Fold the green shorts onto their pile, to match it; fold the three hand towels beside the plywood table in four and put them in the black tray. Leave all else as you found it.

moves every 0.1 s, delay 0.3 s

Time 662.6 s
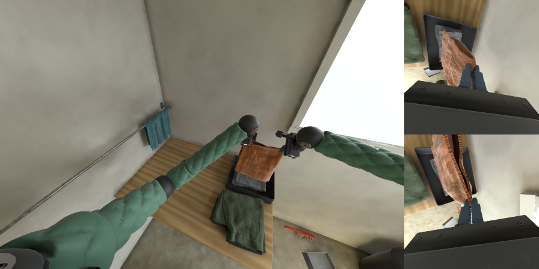C538 R608636385502585552532450580005e690582261 L566636401525587544532450581007e452653337 E509537

hold
hold
hold
hold
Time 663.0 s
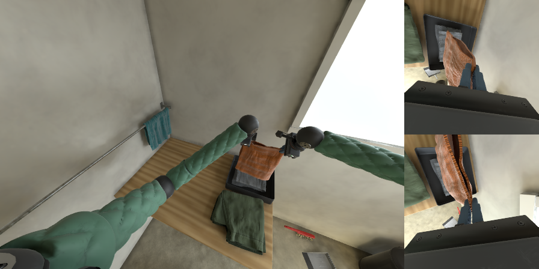C538 R608636385502585552532450580005e690582261 L566636401525587544532450581007e452653337 E509537

hold
R497503495499500501500 L497503495499500501500
R495508492497500501500 L495508492497500501500
R494512491496501502500 L495512491496501501500
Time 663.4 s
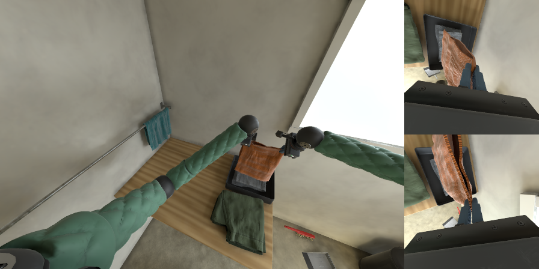C538 R608636385502585552532450580005e690582261 L566636401525587544532450581007e452653337 E509537

R494513491495501502500 L495514491496501502500
R494515491495500502500 L495515492495500502500
R495517492494500502500 L495516493494500502500
R496518494494500503500 L496518494494500503500e503502498
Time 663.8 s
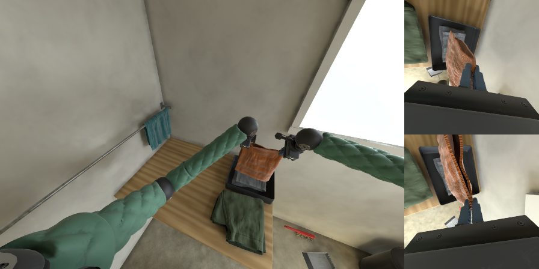C538 R607640382501587549533454582005e690583261 L565640399524589540533454582007e451656334 E509537

R497518496494500503500 L497519496494500503500e503501499
R498520499495500502500 L499520500496500502500e504501498
R500521503497500501500 L501521504497500501500e504502497
R502521507498500501500 L502521507497500501500e506500499
